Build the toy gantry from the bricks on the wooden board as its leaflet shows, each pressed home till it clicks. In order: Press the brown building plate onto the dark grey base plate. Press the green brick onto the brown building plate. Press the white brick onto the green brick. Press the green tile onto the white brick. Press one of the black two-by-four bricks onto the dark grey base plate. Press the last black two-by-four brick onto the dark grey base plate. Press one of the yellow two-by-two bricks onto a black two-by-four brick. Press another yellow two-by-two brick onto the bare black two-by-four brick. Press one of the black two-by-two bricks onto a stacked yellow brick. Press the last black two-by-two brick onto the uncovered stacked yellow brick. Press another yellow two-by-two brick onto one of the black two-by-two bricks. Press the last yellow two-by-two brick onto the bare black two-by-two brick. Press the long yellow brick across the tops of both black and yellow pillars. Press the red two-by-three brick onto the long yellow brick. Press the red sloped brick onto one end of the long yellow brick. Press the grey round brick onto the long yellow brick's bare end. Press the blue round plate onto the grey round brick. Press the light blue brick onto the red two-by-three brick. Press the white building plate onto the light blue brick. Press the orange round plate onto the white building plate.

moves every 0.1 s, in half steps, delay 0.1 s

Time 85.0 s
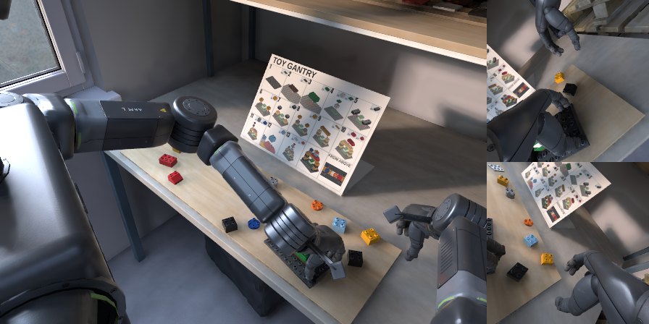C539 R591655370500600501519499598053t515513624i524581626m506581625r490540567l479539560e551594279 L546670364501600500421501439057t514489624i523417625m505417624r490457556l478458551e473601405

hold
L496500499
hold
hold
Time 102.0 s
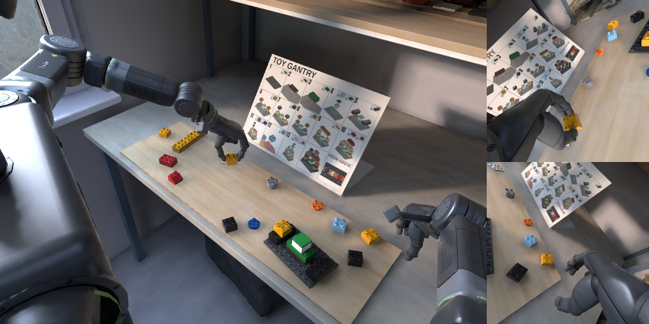C539 R592655370500600501519499598053t515513625i524581626m506581625r490540567l479539560e551594279 L494659449500600500402500480026t515475624i524434625m506433625r490458556l478459551e396581441

L559484400499538498500
L559484398499538498500
L559484398500540500500
L559486398500540500500
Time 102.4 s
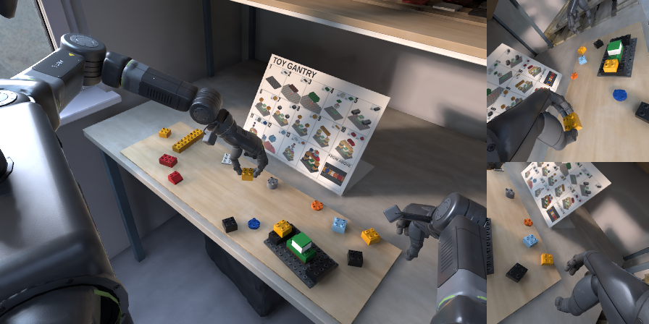C539 R592655370500600501519499598053t515513625i524581626m506581625r490540567l479539560e551594279 L506656429500600500400500507026t515475624i524434625m506433625r490457556l478459551e408581442

L557484401500538500500e580496494
L557484399499538498500e581498490
L559484398499540498500e583502485
L559486398500538500500e590504478
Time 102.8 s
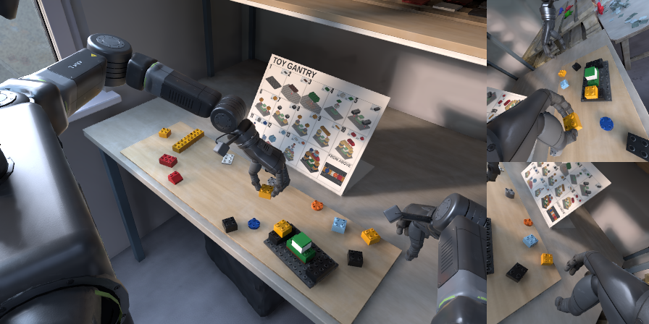C539 R592655370500600501519499598053t515513624i524581626m506581625r490540567l479539560e552594279 L518654409501600500406501534026t515475624i524434625m506433625r490457556l478459551e423581441

L557486401500536500500e590508472
L557484399500536500500e587506469
L557486399499536498500e587508463
L557490399500534500500
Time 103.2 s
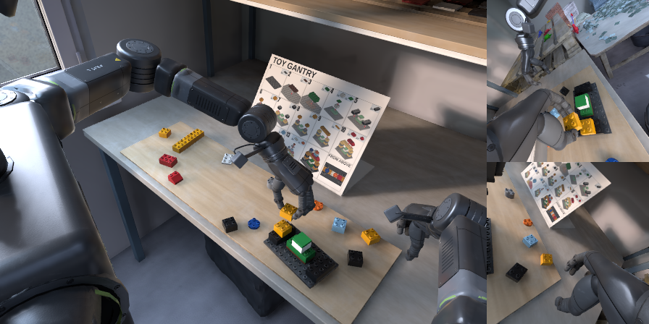C539 R592656370500600501519499598053t515513625i524581626m506581625r490540567l479539560e551594279 L531651389500600500418500557026t515475624i524434625m506433625r490457556l478459551e441582436

L557496401499532498500
L556510403500532500500
L544532422500526500500
L532544443499520498500e549538450
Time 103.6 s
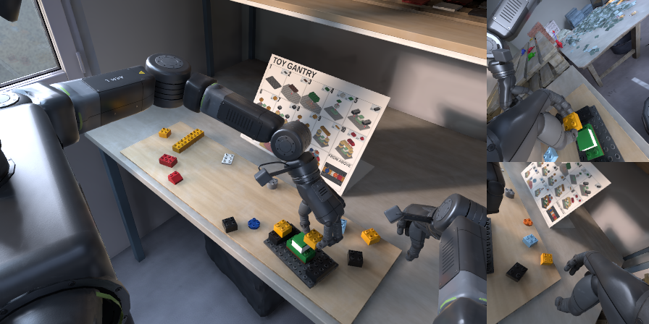C539 R592655370500600501519499598053t515513625i524581626m506581625r490540567l479539560e552594279 L543652369500600500433500575026t515475624i524434625m506433625r490457556l478459551e459586425

L516548472499512498500e527534466
L503536491
L497520499
hold
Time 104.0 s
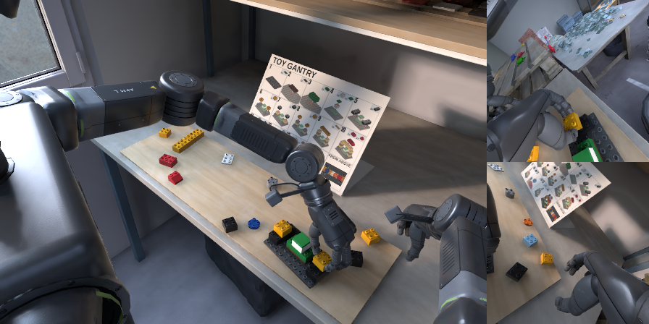C539 R592656370500600501519499598053t515513625i524581626m506581625r490540567l479539560e551594279 L546662364500600499439501579026t515475624i524434625m506433625r490457556l478459551e466593418

hold
L496498501
hold
L497500503500496500500
L497502505499492503500
L497504505499490503500
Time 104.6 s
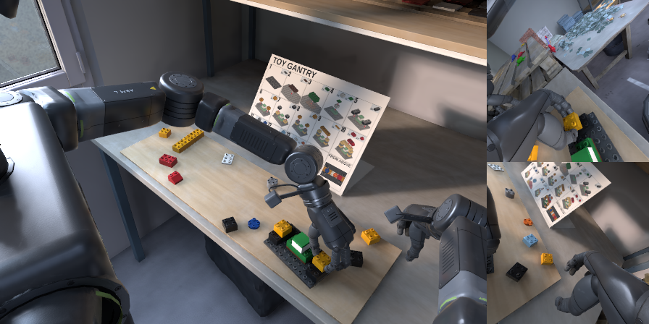C539 R592656370500600501519499598053t515513624i524581626m506581625r490540567l479539560e551594279 L546662364500600499438501579026t515475624i524434625m506433625r490457556l478459551e466593418

L497506503
L496508501
L496508501
L497508499
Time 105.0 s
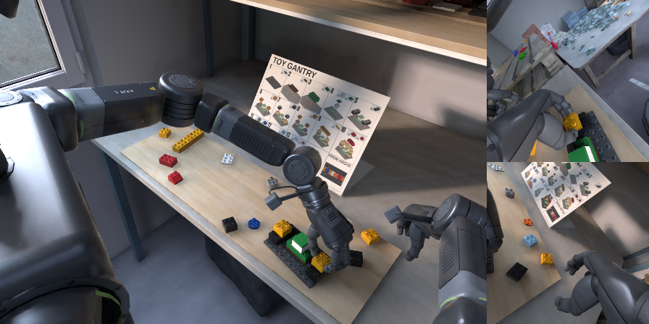C539 R592655370500600501519499598053t515513625i524581626m506581625r490540567l479539560e551594279 L546663364499600499435500576026t515475624i524434625m506433625r490457556l478459551e465594418

L496512499
L496516499
L496520499
L496522499
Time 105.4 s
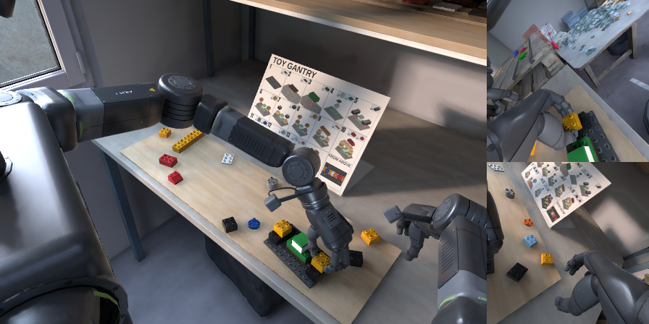C539 R592655370500600501519499598053t515513625i524581626m506581625r490540567l479539560e551594279 L546664364500600498435501576026t515475624i523435625m506434624r490457556l478459551e465594418

L496522499
L496520501
hold
hold
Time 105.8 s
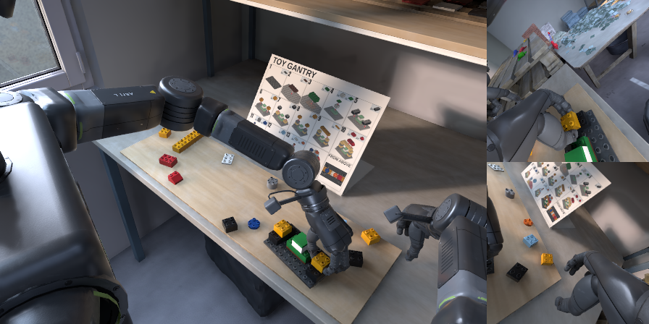C539 R592655370500600501519499598053t515513625i524581626m506581625r490540567l479539560e551594279 L546666364500600499435501576026t515476624i523435625m506434624r490457556l478459551e465596417

L494506500
hold
Lt502482495i499509498m500507498
L496504499t501494499i500503500m500503500
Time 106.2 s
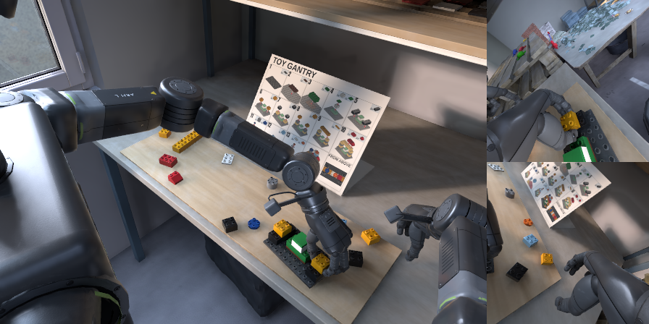C539 R592655370500600501519499598053t515513625i524581626m506581625r490540567l479539560e551594279 L546667364500600499435501576027t515476624i524434626m506433625r490457556l478459551e465596417

L496502499t500501500i500499500m500499500
L496500499t500501500
R496498499 L496496499t500502500i500498500m500498500
R482496502 L496482501t500502500i500498500m500498500
R463498504 L494466502t500505500i500493500m500494500r500501501l500501501
R437506506 L484446509t501510500i500488500m500489500r500501502l501502503e494466519
